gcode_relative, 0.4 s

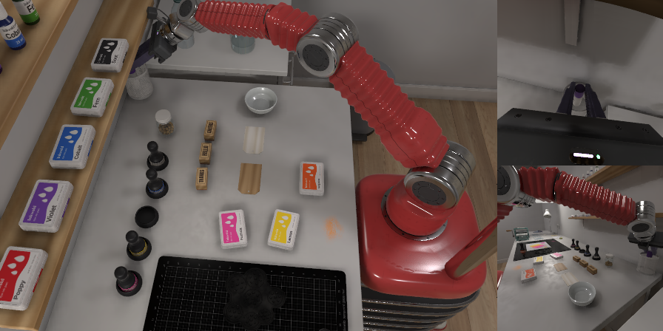R 860 -354 115, 79 10 -61, 12 -99 0, 24. Camera 413 553 975, 6 -55 -83, -100 -9 -1

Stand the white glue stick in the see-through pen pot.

G91 G1 X0.2 Y0.0 Z-12.2 A0.0 B0.1 C0.0 S38.9
